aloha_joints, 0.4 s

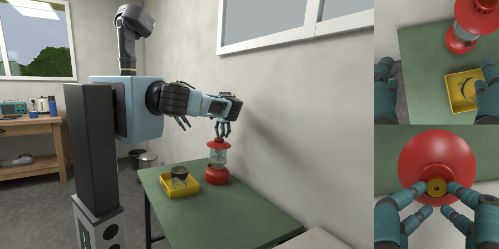R joints 79 15 -74 57 -106 94 161, 591 -106 287, 0 0 -100, 51 86 0, 24, tips 19 -20 132, 19 20 131, -19 13 129, -19 -13 129. L joints 68 54 -71 123 -118 70 -55, 491 108 330, 45 -31 -84, -56 -83 0, 112, tips 18 66 131, 19 -66 131, -19 -67 131, -19 66 131. Torso joints 810. Base. Camera -348 -670 600, 72 65 -23, 67 -74 2
[1.194, 0.941, -1.242, 2.155, -2.061, 1.222, -0.965, 1.00, 0.018, 0.066, 0.131, 0.019, -0.066, 0.131, -0.019, -0.067, 0.131, -0.019, 0.066, 0.131, 1.374, 0.263, -1.298, 0.998, -1.849, 1.647, 2.804, 0.22, 0.019, -0.020, 0.132, 0.019, 0.020, 0.131, -0.019, 0.013, 0.129, -0.019, -0.013, 0.129, 0.810, 0.000, 0.000, 0.000]

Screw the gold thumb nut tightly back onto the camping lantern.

[1.194, 0.941, -1.242, 2.156, -2.061, 1.222, -0.965, 1.00, 0.018, 0.066, 0.131, 0.019, -0.066, 0.131, -0.019, -0.066, 0.131, -0.019, 0.066, 0.131, 1.409, 0.209, -1.354, 0.941, -1.805, 1.625, 1.866, 0.31, 0.019, -0.026, 0.131, 0.019, 0.026, 0.131, -0.019, 0.025, 0.131, -0.019, -0.023, 0.130, 0.810, 0.000, 0.000, 0.000]
